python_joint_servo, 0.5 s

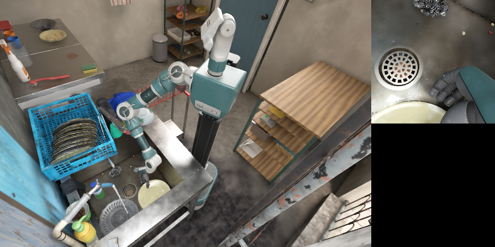R joints 42 39 -106 86 -151 59 19, 390 -183 60, 42 33 -84, -29 -83 -47, 52, tips 15 14 124, 21 81 125, 4 81 125, -12 81 121, -28 83 109. Torso joints 732. Base. Camera 771 194 1251, -61 -26 -75, -48 87 9
arm.servo_j([0.735, 0.682, -1.854, 1.508, -2.643, 1.031, 0.336])
arm.gripper.move(0.052)
arm.move_thumb(0.015, 0.014, 0.124)
arm.move_index(0.021, 0.081, 0.125)
arm.move_middle(0.004, 0.081, 0.125)
arm.move_ring(-0.012, 0.081, 0.121)
arm.move_little(-0.028, 0.083, 0.109)
torso.move(0.732)
base.move(0.000, 0.000, 0.000)

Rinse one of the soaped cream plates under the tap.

arm.servo_j([0.723, 0.662, -1.853, 1.470, -2.645, 1.013, 0.333])
